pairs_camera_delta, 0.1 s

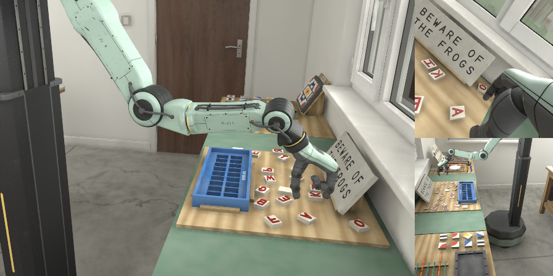R 287 150 1078, -4 92 39, 100 1 8, 41, tips 19 14 149, 20 96 150, 8 52 90, -13 48 80. Base. Camera 614, 3 -94 -33

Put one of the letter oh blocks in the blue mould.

position x=+28 y=+10 z=+2 rotation rx=+0.2 ry=-1.9 rz=-1.4 grip=+1 thumb thumb_x=+0 thumb_y=+1 thumb_z=+0 index index_x=+0 index_y=+0 index_z=+0 middle middle_x=+0 middle_y=+0 middle_z=+0 ring ring_x=+0 ring_y=+1 ring_z=+0
